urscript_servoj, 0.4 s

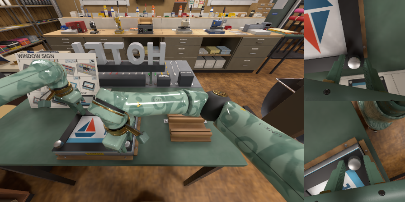R joints 88 -5 -82 102 -145 126 167, 343 96 69, 0 0 -100, -96 28 0, 38. L joints 88 62 -75 100 123 -116 -125, 502 357 70, 0 0 -100, 36 93 0, 38. Torso joints 262. Base. Head 0 44. Camera 180 0 451, 72 0 -70, 0 -100 0
servoj([1.5421, -0.0906, -1.4362, 1.7808, -2.5371, 2.2071, 2.9082]) # right
rq_move(167) # right
servoj([1.5273, 1.0858, -1.3029, 1.7464, 2.1516, -2.0307, -2.1844]) # left
rq_move(167) # left
set_torso([0.262])
set_base([0.000, 0.000, 0.0000])
set_head([0.0012, 0.7680])

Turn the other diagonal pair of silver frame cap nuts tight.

servoj([1.6749, -0.0778, -1.4776, 1.7586, -2.3432, 2.0803, 2.3202]) # right
rq_move(158) # right
servoj([1.6426, 1.1204, -1.3922, 1.7923, 2.2201, -2.0360, -1.5048]) # left
rq_move(157) # left
set_base([0.000, 0.000, -0.0001])
